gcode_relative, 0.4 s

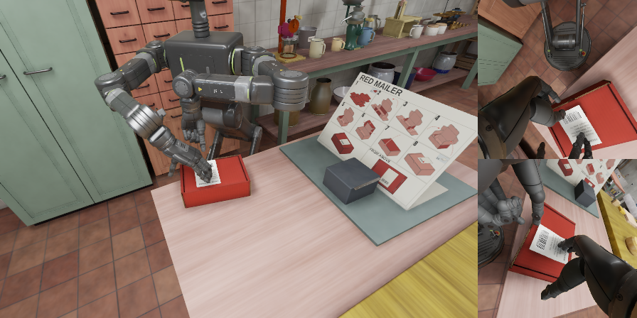R 469 149 912, 5 -10 -99, -40 91 -11, 96, tips 15 -12 123, 21 106 124, 4 108 126, -12 107 122, -28 101 104. L 356 140 937, 46 37 -81, 61 52 59, 8, tips 15 -31 125, 15 -64 126, 7 -44 74, -10 -41 65, -21 -39 60. Base. Camera 942 526 1430, -72 -31 -62, -36 93 -4

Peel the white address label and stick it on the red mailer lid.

T1 G91 G1 X-22.3 Y-12.4 Z8.6
T1 M100 (middle) 1.3 -5.2 -0.5
T2 G91 G1 X-34.5 Y57.9 Z17.4 A-11.6 B11.7 C16.3 S7.5
M100 (base) -0.2 -0.1 0.1
